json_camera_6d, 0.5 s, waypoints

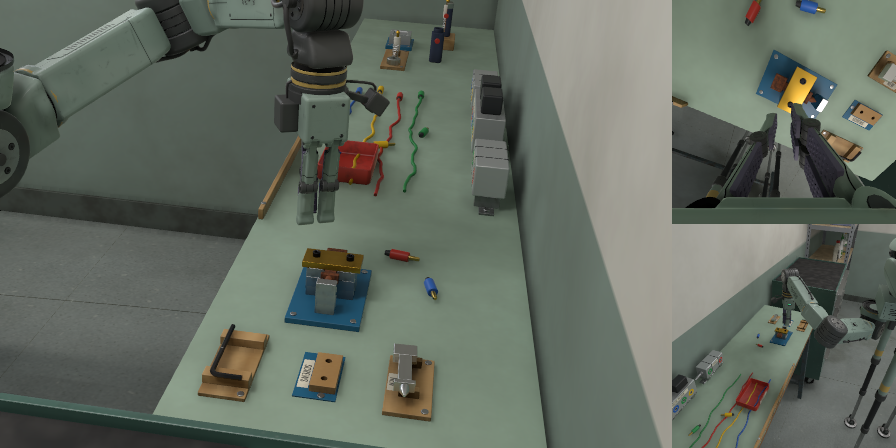R -29 -24 1005, -6 89 44, 31 44 -85, 17. Base. Camera 543, 6 -90 -44
{"arm": {"position": [-0.029, -0.024, 1.005], "rotation": [0.950, -0.088, 0.299, 0.307, 0.438, -0.845], "gripper": 0.017}, "base": [0.000, 0.000, 0.000]}

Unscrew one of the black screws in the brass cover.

{"arm": {"position": [-0.031, -0.015, 1.010], "rotation": [0.988, 0.114, -0.104, -0.144, 0.432, -0.890], "gripper": 0.017}, "base": [0.000, 0.000, 0.000]}
